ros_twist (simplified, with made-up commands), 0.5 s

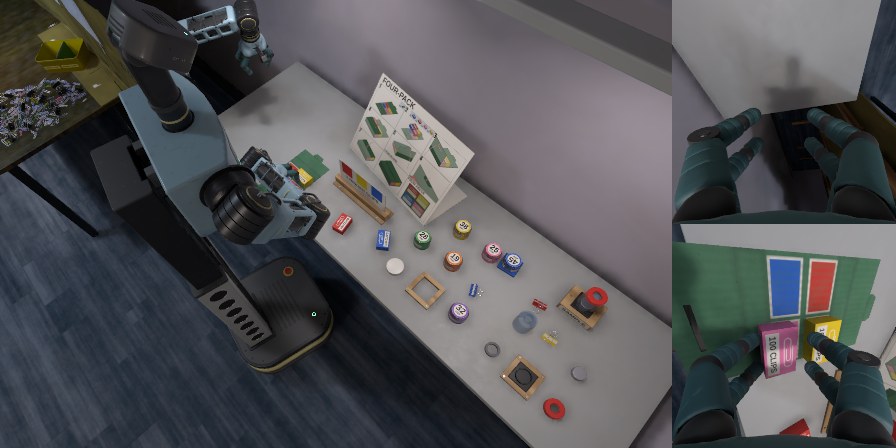R 263 128 35, 37 4 -93, 91 19 37, 48, tips 19 -32 131, 19 32 131, -19 32 131, -19 -31 131. L 367 470 266, 0 26 -97, -100 -1 0, 47, tips 19 32 131, 19 -32 131, -19 -32 131, -19 32 131. Base. Camera 59 -713 1233, 19 45 -87, 85 -52 -8

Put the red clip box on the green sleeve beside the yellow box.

right_twist: {linear: {x: 0.022, y: 0.003, z: -0.001}, angular: {x: 0.00, y: 0.00, z: 0.00}}
right_gripper: {position: 0.048}
right_thumb: {thumb_x: 0.000, thumb_y: 0.000, thumb_z: 0.000}
right_index: {index_x: 0.000, index_y: 0.000, index_z: 0.000}
right_middle: {middle_x: 0.000, middle_y: 0.000, middle_z: 0.000}
right_ring: {ring_x: 0.000, ring_y: 0.000, ring_z: 0.000}
left_twist: {linear: {x: 0.000, y: 0.000, z: 0.000}, angular: {x: 0.00, y: 0.00, z: 0.00}}
left_gripper: {position: 0.048}
left_thumb: {thumb_x: 0.000, thumb_y: 0.000, thumb_z: 0.000}
left_index: {index_x: 0.000, index_y: 0.000, index_z: 0.000}
left_middle: {middle_x: 0.000, middle_y: 0.000, middle_z: 0.000}
left_ring: {ring_x: 0.000, ring_y: 0.000, ring_z: 0.000}
cmd_vel: {linear: {x: 0.000, y: 0.000}, angular: {z: 0.000}}
